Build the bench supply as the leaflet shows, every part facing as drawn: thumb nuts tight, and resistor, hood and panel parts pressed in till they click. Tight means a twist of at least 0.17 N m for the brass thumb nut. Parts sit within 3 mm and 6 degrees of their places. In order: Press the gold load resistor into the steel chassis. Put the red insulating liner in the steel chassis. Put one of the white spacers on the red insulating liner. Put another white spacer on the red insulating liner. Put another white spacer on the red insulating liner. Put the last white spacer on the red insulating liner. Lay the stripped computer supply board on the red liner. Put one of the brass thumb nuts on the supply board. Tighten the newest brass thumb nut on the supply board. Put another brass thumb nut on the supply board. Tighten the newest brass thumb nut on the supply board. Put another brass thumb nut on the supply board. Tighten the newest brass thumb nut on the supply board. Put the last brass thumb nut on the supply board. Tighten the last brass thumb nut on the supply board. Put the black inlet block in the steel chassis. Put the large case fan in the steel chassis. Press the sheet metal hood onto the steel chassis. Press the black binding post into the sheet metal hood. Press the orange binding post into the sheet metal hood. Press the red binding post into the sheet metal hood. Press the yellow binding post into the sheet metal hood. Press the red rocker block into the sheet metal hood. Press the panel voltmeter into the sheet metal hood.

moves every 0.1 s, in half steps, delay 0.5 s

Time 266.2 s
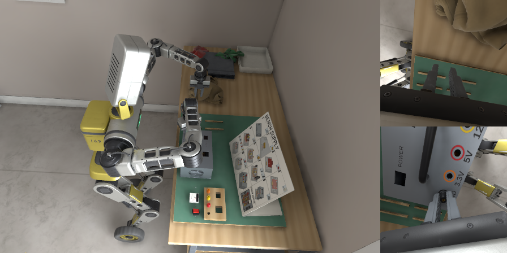C549 R503761461501600501412501453013e503700389 L517757533500600500600500497024e454702567

hold
hold
R500510498
R500502498498500502513
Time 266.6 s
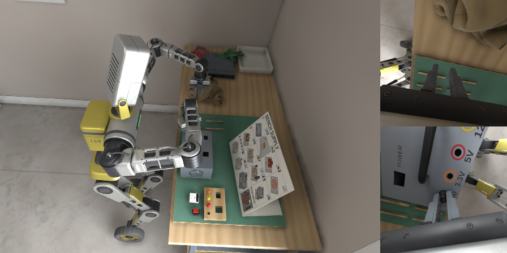C549 R503762462501600501412501453013e503700389 L517757533500600500600500497024e454702567

R500500500 L502500500
R500498500
hold
R500496500
R500482500
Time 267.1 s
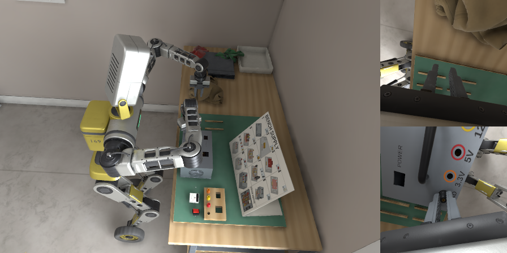C549 R503762461500600500412500453021e503700389 L517758533500600500600500497024e454702567

R502462498
R505434484
R511418467
R522436434
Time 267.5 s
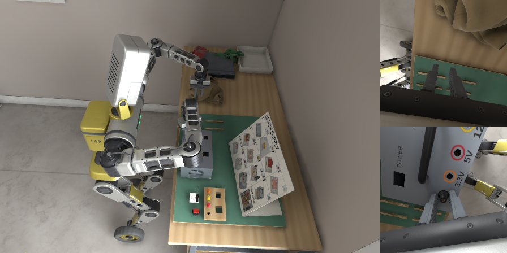C549 R503761461500600500412500453026e503700390 L517757533500600500600500497024e454702567

R533470403500500500503
R541502385
R541522383e478516391
R541530383
